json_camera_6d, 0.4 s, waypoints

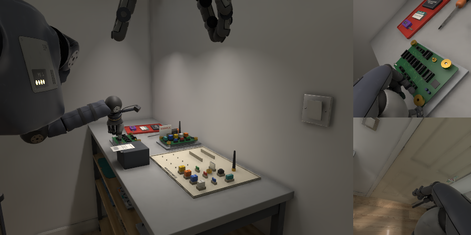R -10 -104 289, 0 98 22, 100 -2 6, 96, tips 15 -12 123, 21 106 124, 4 106 125, -13 107 122, -28 104 102. L -276 111 1173, 1 98 21, 21 21 -95, 15, tips 15 -25 124, 15 -68 125, 6 -43 74, -10 -41 65, -21 -39 60. Base. Camera 414, 0 -98 -21
{"right": {"position": [-0.010, -0.104, 0.289], "rotation": [-0.064, -0.214, 0.975, 0.998, -0.018, 0.061], "gripper": 0.096, "thumb": [0.015, -0.012, 0.123], "index": [0.021, 0.106, 0.124], "middle": [0.004, 0.106, 0.125], "ring": [-0.013, 0.107, 0.122], "little": [-0.028, 0.104, 0.102]}, "left": {"position": [-0.276, 0.111, 1.173], "rotation": [0.977, -0.055, 0.208, 0.215, 0.206, -0.955], "gripper": 0.015, "thumb": [0.015, -0.025, 0.124], "index": [0.015, -0.068, 0.125], "middle": [0.006, -0.043, 0.074], "ring": [-0.010, -0.041, 0.065], "little": [-0.021, -0.039, 0.060]}, "base": [0.000, 0.000, 0.000]}

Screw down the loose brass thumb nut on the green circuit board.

{"right": {"position": [-0.010, -0.104, 0.288], "rotation": [-0.064, -0.215, 0.975, 0.998, -0.017, 0.062], "gripper": 0.096, "thumb": [0.015, -0.012, 0.123], "index": [0.021, 0.106, 0.124], "middle": [0.004, 0.106, 0.125], "ring": [-0.013, 0.107, 0.122], "little": [-0.028, 0.104, 0.102]}, "left": {"position": [-0.274, 0.120, 1.175], "rotation": [0.727, -0.146, 0.671, 0.687, 0.152, -0.711], "gripper": 0.015, "thumb": [0.016, -0.025, 0.124], "index": [0.015, -0.068, 0.125], "middle": [0.006, -0.044, 0.074], "ring": [-0.010, -0.041, 0.065], "little": [-0.021, -0.039, 0.060]}, "base": [0.000, 0.000, 0.000]}
